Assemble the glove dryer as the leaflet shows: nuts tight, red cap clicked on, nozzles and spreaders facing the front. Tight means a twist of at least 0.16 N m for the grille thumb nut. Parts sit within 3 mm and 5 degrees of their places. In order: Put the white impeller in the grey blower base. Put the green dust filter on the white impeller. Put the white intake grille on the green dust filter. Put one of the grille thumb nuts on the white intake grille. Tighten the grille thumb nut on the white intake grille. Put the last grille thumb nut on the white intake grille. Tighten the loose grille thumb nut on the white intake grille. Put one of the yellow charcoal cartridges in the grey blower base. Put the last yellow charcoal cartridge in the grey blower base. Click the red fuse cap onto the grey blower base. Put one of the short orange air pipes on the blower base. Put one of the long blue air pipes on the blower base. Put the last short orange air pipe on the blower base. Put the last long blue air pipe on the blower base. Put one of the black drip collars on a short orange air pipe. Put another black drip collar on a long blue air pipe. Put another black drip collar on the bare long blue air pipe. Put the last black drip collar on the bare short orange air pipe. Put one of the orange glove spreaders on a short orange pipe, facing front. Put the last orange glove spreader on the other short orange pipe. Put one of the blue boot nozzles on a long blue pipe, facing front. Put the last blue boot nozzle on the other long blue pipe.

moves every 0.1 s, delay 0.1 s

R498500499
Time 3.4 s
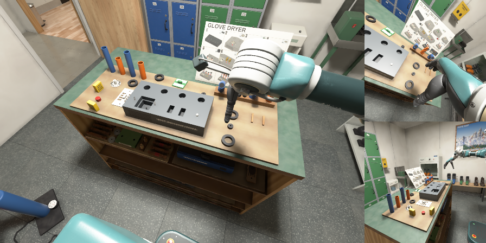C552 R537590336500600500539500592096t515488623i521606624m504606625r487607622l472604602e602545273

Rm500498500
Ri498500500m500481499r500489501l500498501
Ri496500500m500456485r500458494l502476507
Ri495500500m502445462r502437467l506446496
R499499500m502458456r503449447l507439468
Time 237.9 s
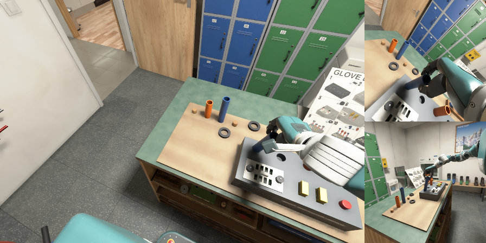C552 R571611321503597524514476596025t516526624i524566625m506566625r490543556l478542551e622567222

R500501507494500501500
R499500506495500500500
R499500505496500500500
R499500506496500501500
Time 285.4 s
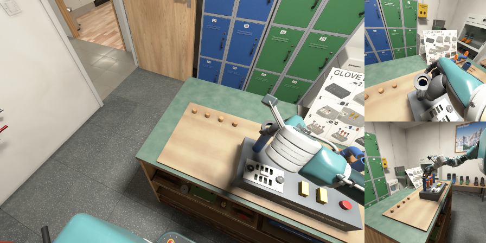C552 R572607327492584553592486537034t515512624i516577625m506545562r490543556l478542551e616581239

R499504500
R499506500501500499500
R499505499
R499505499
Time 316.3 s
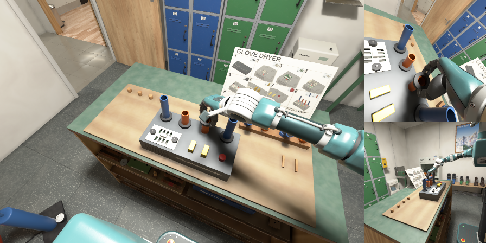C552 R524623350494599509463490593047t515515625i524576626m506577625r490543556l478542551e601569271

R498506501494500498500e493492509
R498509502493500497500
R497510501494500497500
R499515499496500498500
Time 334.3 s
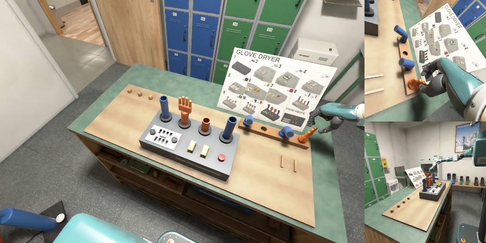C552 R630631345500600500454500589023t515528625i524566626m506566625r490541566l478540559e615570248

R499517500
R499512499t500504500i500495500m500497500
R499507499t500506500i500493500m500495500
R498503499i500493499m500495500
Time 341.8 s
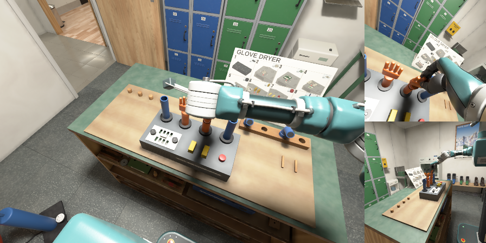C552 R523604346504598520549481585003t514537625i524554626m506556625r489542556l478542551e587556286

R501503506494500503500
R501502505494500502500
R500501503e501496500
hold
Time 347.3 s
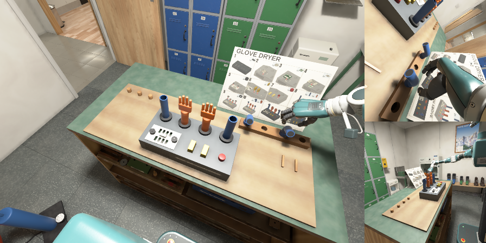C552 R611633353509597524408500538042t515519624i524576626m506575625r490540566l478539560e610573257

R501524499
R500523500
R499521499500500499500
R499516499t500502500i500496500m500497500
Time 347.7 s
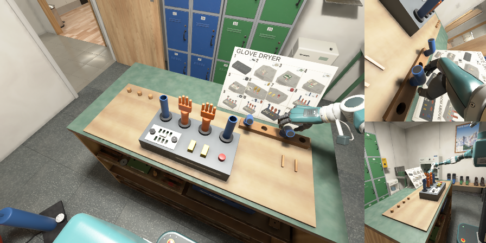C552 R612642353509597524408499538042t515519624i524576626m506575625r490540566l478539560e608577259

R498510499t500505500i500494500m500495500
R498505499i500494500m500495500
R499501499t500504500i500494500m500495500
Rt500504500i500494500m500495500
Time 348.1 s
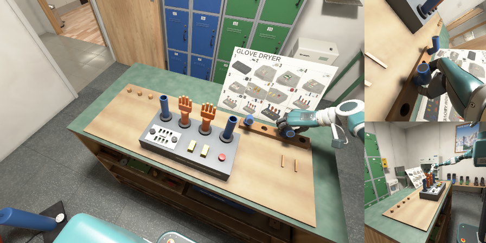C552 R612647353510597524408500538032t515523624i524570626m506571625r490540566l478539560e606579260

Ri500494500m500495500
Rt500504500i500499499m500495500
Rt500499500i500500499m500495500
R499500499t500501500i500496499m500499500
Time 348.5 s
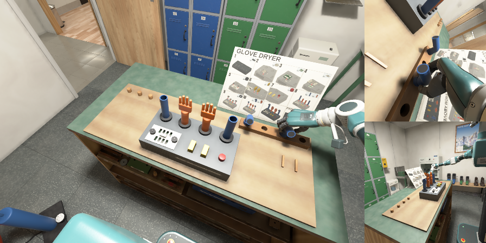C552 R612647353510597524408500538026t515525624i524567626m506565626r490540566l478539560e606580260

Rt501507498i499492499m500497498r500500499l501500499
Rt501514497i499491499m500496498r500500497l501500497
R499493499i499492498m500495498e501494501
R499481499r500500497l501500497
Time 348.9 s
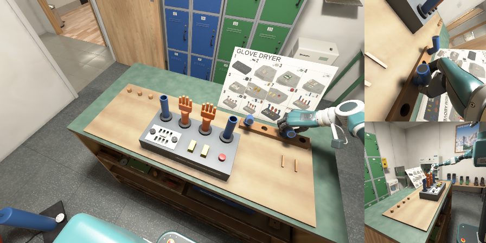C552 R612647353510597524408500538023t515526624i524565626m506564625r490540564l479539558e606580260

R497468499t501513497i498491498m500494498r500500497l501501497
R493462497i498491498
R482460495501500501500t502514496i498491497r500500497l500500498
R467462493501500503500t502515496r500500497l500500498
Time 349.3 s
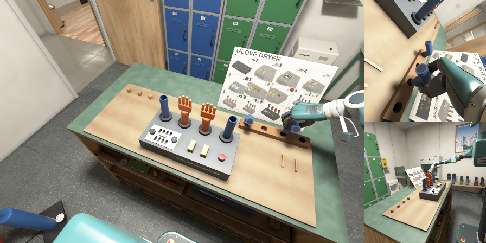C552 R611635352510596524408500539023t515526624i524565626m506564625r490540561l479540555e610574257

R454463491501500504500l500500498e513485481
R447464490502500504500r500501497l500501498
R445464489502500504500t502517495i499490497m500494497
R445465489502500505500l500501499
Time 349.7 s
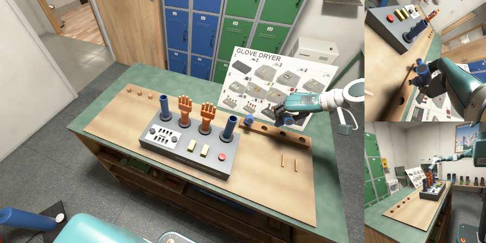C552 R593620349506596527408495539023t515526624i524565626m506564625r490540558l479540552e615568249

R446465489502500505500r500501499l500501499
R446465489501500505500e503488496
R446465489501500504500e501486502
R445465490502499504500t502516496r499502499l500501500e500486504
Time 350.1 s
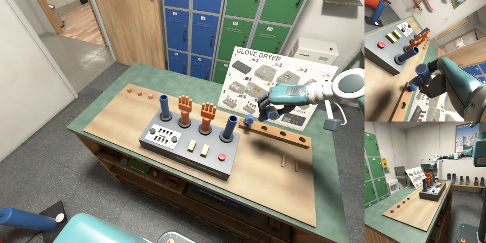C552 R572606345500596529409488539023t515527624i525565626m507564625r490541557l478541551e618564245

R446467489502499505500
R447471489502500505500
R458483491
R475501495501500502500
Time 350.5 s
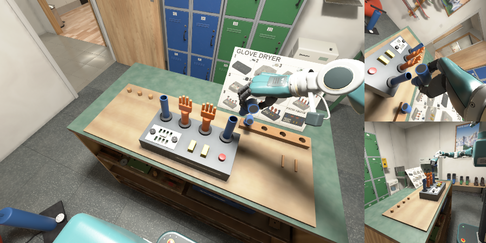C552 R550594341494595531409482538023t515526624i525565626m507564625r490543556l478542551e618559247

R490511498
R497511499
R498504499
R498502499
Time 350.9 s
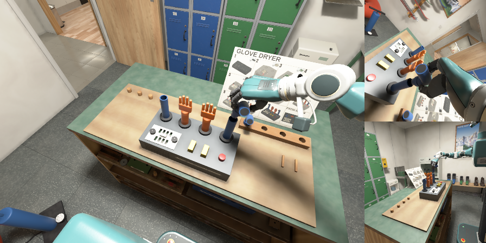C552 R547597340493594532410480538023t515526624i525565626m507564625r490543556l478542551e617560248

hold
hold
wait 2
R498501500499500500500t503517495m499494498
R498503501497500500500
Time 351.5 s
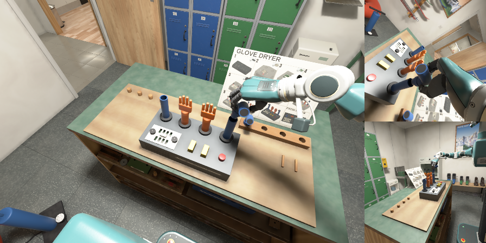C552 R547597340493594532410480538023t515526624i525565626m507564625r490543556l478542551e617560248

R497504501495501500500
R497504501495501500500
R498503501496501500500
R499503500
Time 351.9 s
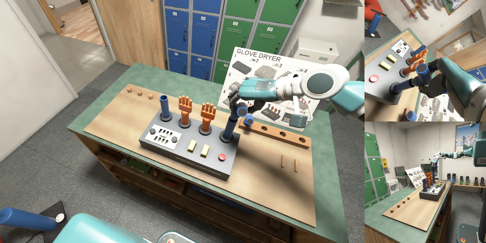C552 R546599340493596526410482540022t515527624i525565626m506564625r490543556l478542551e616560250

R499503499
R500502498
R499502499500500498500
R497502500499500496500e497493507
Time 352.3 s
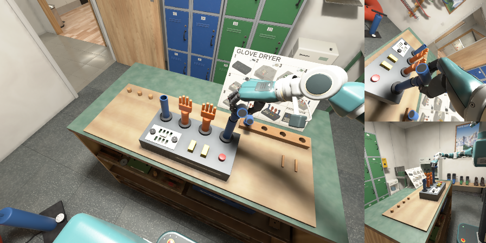C552 R547600340493597525410483541022t515527624i525565626m506564625r490543556l478542551e616561251

R494503501497499493500
R493504502496500492500
R494504502497500493500
hold
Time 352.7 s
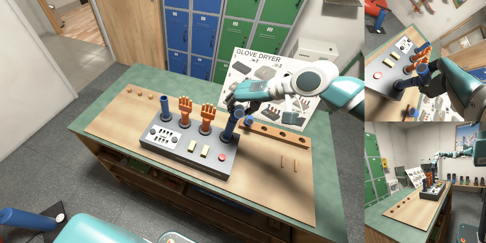C552 R545602341502598521409493541022t515527624i525565626m506564625r490543556l478542551e614558255

hold
hold
hold
R496502500499500497500
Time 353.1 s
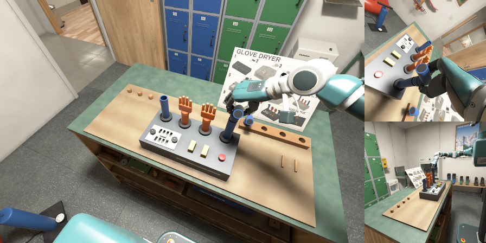C552 R545602341503598521409495541022t515527624i525565626m506564625r490543556l478542551e614557256

R495505501498500495500
R495507502498500495500
R497509501499500496500
R497506500499500498500
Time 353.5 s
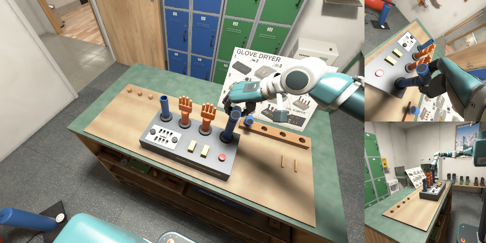C552 R545605342509598518409501541022t515527624i525565626m506564625r490543556l478542551e612556258

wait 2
R499501499
hold
Rt501508498i499494499m500497499
Rt499500500i500499500m500499500
R499500499t500499500i500501500m500501500
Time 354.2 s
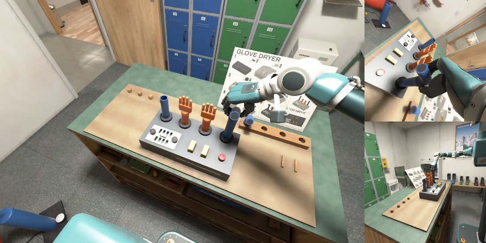C552 R544606342510598518409502541023t515526624i525565626m506564625r490543556l478542551e612556260

R499499499t500499500i500502500m500502500
Rt501499500i500503500m500503500
R498498500t500498500i500503500m500503500
R498492500t500493500i500509499m500508500r500499504l501498502
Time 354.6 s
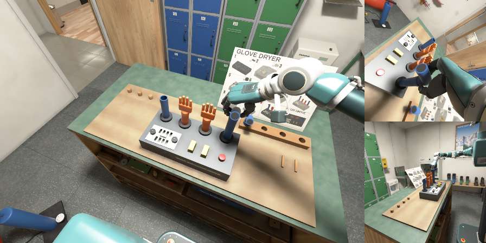C552 R545606341510598518409502541028t515524624i525568626m506567625r490543556l478542551e612556259

R498482499t500494500i499507499m500508500l500499503
R499472499t500496500i499505500r500498507l501498505
R500466500l500499503
R506477506r500501503e499488501
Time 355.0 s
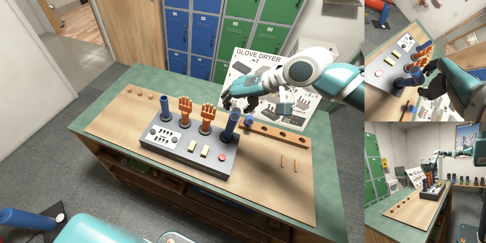C552 R545598341510598518409502541041t515518624i524575625m506575625r490541562l478540555e612554259

R516498515501500500500r500500502l500500502
R526520523502499500500r500500502
R531533527502499500500r500499502
R532538528502499499500l500500502
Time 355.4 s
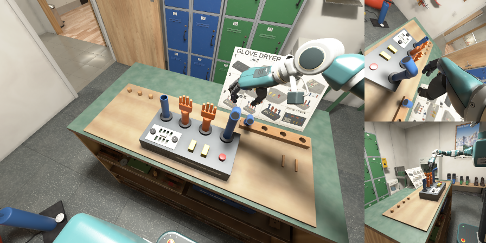C552 R553598349509598519408501540042t515518624i524575626m506575625r490541565l478540557e612553260

R532539527502500499500
R531539527502500499500r500500501l501500501e491521509
R532540527502500499500e488521512
R529540525502499499500l501499501e485522515
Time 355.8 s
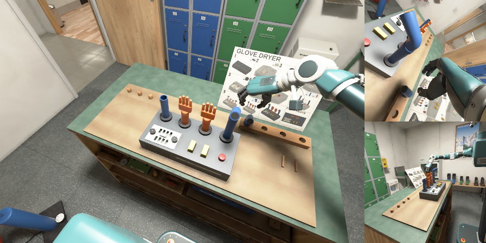C552 R566614360510597521408501540042t515518624i524575626m506575625r490540566l478540559e608562263

R525540521502499500500e484522515
R517535514e486519511
R508527507
R501516501501500499500
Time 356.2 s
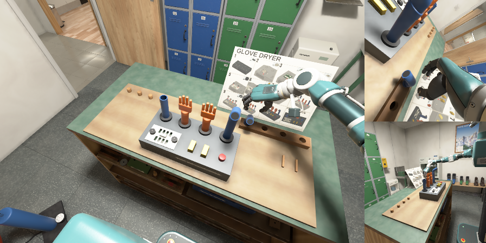C552 R575630368509597523408500539042t515518624i524575626m506575625r490540566l479539560e603570269

R498508499
hold
R498501500
hold
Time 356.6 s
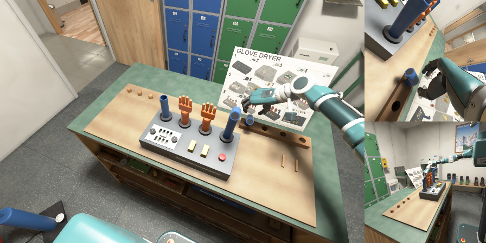C552 R575633368510597524408500539042t515518624i524575626m506575625r490540566l479539560e602573269

hold
R499499499
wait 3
R499508499
R499517499
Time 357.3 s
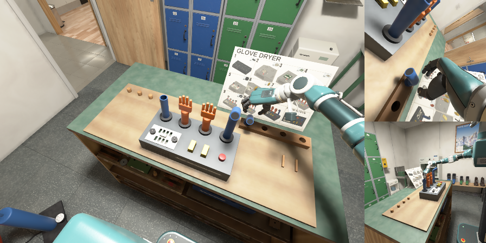C552 R575633368510597524408500539042t515518624i524575626m506575625r490540566l479539560e601573270

R499524499
R499523499
R499521499
R498516499t500502500i500497499m500498500
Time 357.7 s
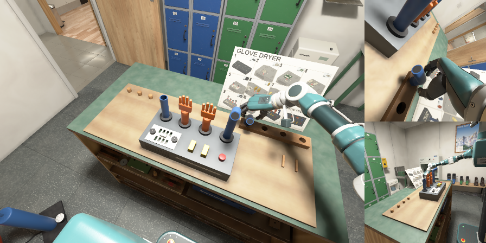C552 R576643368510597523408500539042t515518624i524575626m506575625r490540566l479539560e599577270

R498509499t500505500i500494499m500496500
R499504499i500495500m500496500
R499501499t500504500m500496500
R499501499t500503500i500497500m500496500
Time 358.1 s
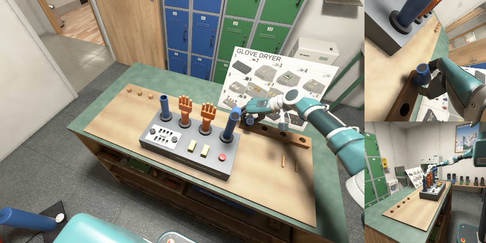C552 R576646368510597524408500539034t515522624i524570625m506572625r490540566l479539560e598580270

Rt500503500i500495500m500496500
Rt500503500m500496500
Rt500504500i500501500m500496500
Rt500504500m500496500
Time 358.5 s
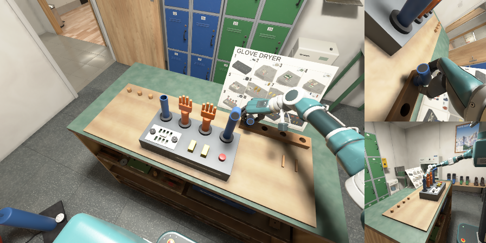C552 R576647368510597524408500539026t515525624i524567626m506567625r490540566l479539560e598580270

Rt500499500i500499500m501500500
R499493499t501506499i499495500m500497499r500500499l500500499
R498480499t501511497i499492499m500495498r500500497l501500497
R498468499t501510497i499494498e508483498
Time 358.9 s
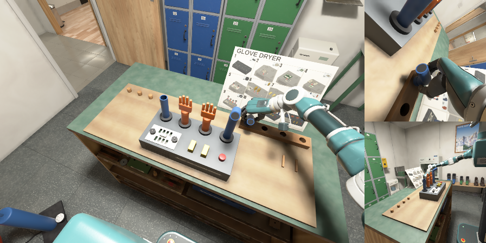C552 R576646368510597524408500539026t515526624i524567626m506566625r490540566l479539560e598580270

R497460499t501511497i499494498m500495498r500500497l501501497e509478498
R492459499r500500497l501500497
R485460499500500501500
R473462499t501511497r500500497l500500498
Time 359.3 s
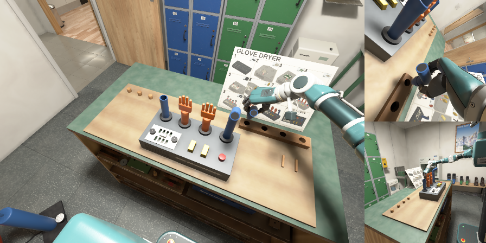C552 R574630368510597524408500539023t515527624i524566625m506565625r490540562l479539555e602572269

R459464499501500502500r500500497l500500498
R448465499501500503500t501512497i499494498l500500498e497484508
R442468498501500504500i499493498m500495498r500501497l500501498e495484509
R440468498501500503500e492485511
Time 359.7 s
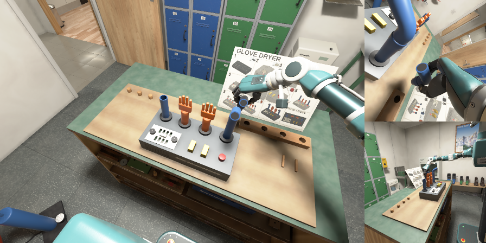C552 R558616368507597525408496539023t515527624i524566625m506565625r490540559l479539553e602566270

R439470498502500503500t500513497e489486514
R440469499502500504500r500501499l500501499e487485515
R440469499501500504500m500494498
R440469499501500503500t501514497r500501499l500501499
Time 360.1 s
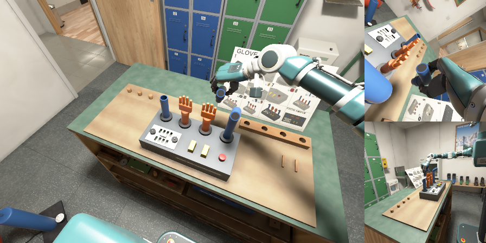C552 R534603367502596527408491539023t515527624i524566625m506565625r490541557l478541551e599559276

R440469499501500503500
R440469498502500504500t502514496i499492498r499501499e475483520
R440469498502500504500r499501499e473482520
R440471498502500504500t502515496m499493497e470483520
